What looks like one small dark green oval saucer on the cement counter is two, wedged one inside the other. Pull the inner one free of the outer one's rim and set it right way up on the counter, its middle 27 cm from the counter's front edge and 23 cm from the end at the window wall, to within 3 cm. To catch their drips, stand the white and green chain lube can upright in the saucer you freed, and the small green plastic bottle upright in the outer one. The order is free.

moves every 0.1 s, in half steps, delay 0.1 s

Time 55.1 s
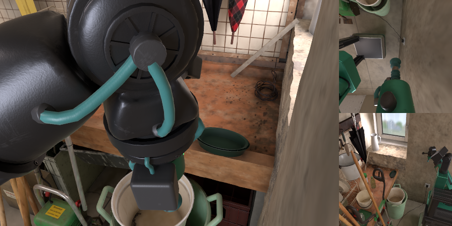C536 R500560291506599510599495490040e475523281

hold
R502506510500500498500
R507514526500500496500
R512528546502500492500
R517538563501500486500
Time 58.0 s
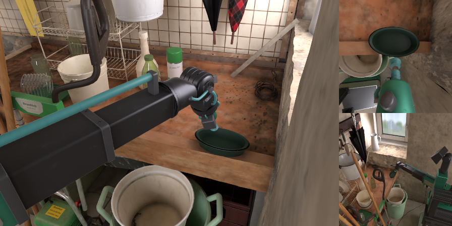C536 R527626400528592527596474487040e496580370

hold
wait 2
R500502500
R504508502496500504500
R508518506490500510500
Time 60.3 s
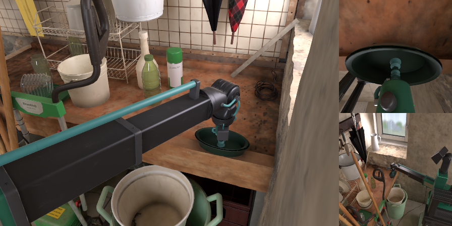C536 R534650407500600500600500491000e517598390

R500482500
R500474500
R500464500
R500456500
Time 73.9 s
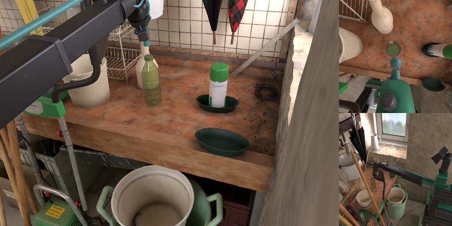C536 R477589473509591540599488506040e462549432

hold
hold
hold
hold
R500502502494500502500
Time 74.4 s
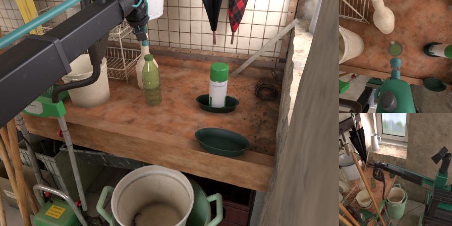C536 R476589473508591540599488506040e461548432

R502508506488500504500
R502514512482500507500
R502518512478500511500
R503520514474498511500
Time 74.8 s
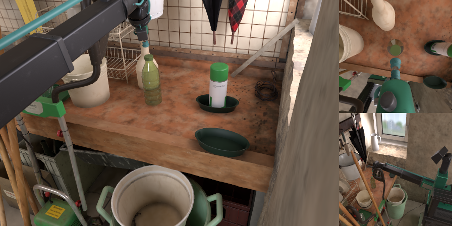C536 R476592475505595531600493507040e463549436

R503520514474498511500
R503518514474498511500
R503518514474500511460
R502520512478500509500
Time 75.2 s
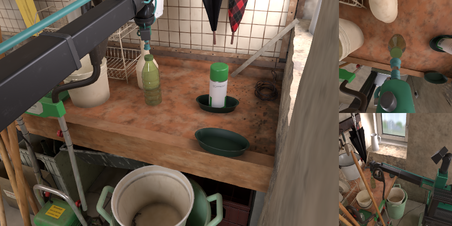C536 R477596478496599513600503508040e467550448

R500524508484500507500
R500526502492500504500
R500524500
R500520500
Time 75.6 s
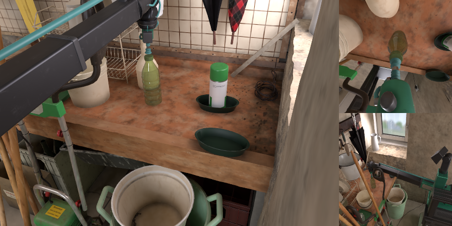C536 R477602479492600503599508508000e470555455

R500514500
hold
hold
hold
hold
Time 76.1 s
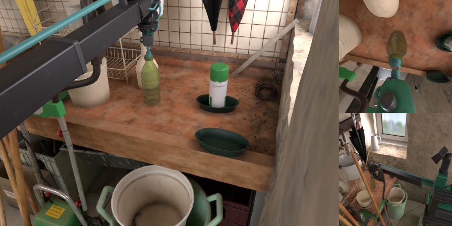C536 R477603479492600503599507508000e470557455

R500486500
R504468494
R519454473500500500500
R534452449
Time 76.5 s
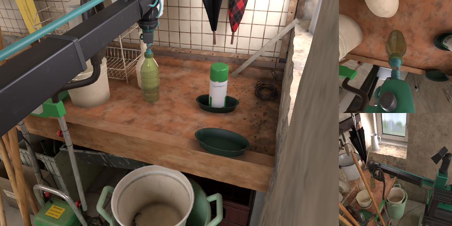C536 R478599478492600504599508508000e470554455

R549456432498500498500
R557462424
R559468421498500498500
R563476417498500496500
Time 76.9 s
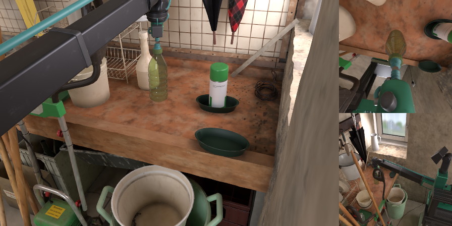C536 R490589462493600503599507508000e481545439

R563480419
R565482419
R567486417500500496500
R567488417498500496500
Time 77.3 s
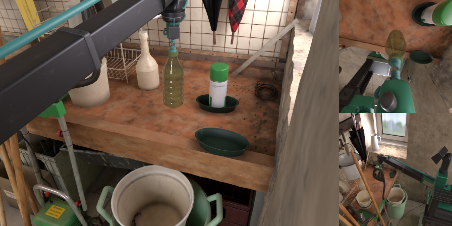C536 R504586444495600502600504508000e492541423

R565490417498500496500
R565490419498500496500
R567492417
R567492419498500498500
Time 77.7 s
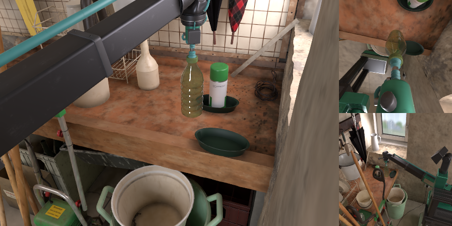C536 R517584427498600501600502508000e503540408

R567496419
R565498421500500496500
R555504434
R542512450
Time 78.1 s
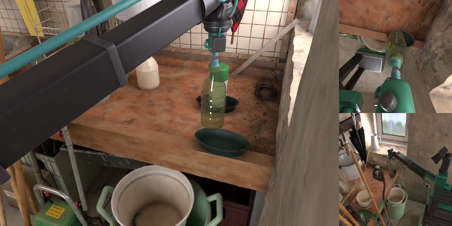C536 R529583412500600501600500508000e511539396

R529524469
R517528483
R506518494
R502508498498500500500
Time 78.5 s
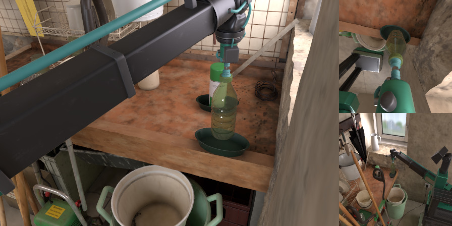C536 R535588407500600501600500508000e517543389

R500500500
hold
hold
R496512498
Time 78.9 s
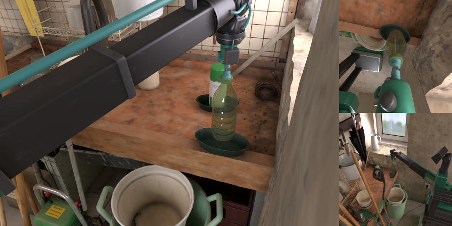C536 R535588407500600500600500508000e517544390

R496526498
R496534498
R498532500
R498528500
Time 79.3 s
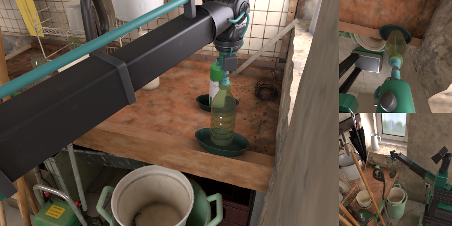C536 R534595406500600500600500508000e516549389

R500522500
R500516498
R500512498
hold
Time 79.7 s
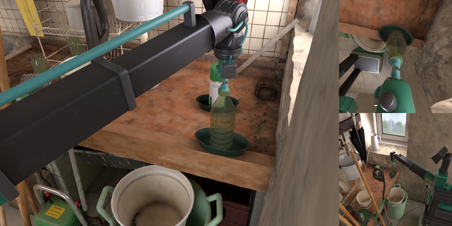C536 R534598406500600500600500508000e516552389

R500502500
hold
hold
R500502500500500500530
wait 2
